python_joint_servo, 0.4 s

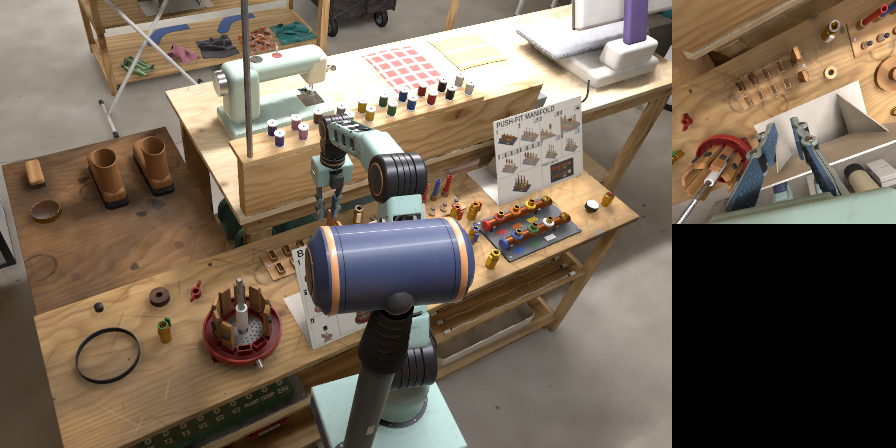R joints 9 33 8 85 -5 64 0, 575 -33 266, -2 0 -100, 1 -100 0, 26. Torso joints 376. Base. Camera -443 394 1378, 63 -28 -72, -33 -94 8
arm.servo_j([0.162, 0.574, 0.147, 1.475, -0.087, 1.114, -0.005])
arm.gripper.move(0.026)
torso.move(0.376)
base.move(0.000, 0.000, 0.000)

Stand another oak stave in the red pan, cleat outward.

arm.servo_j([0.245, 0.823, 0.148, 1.251, -0.125, 1.077, -0.228])
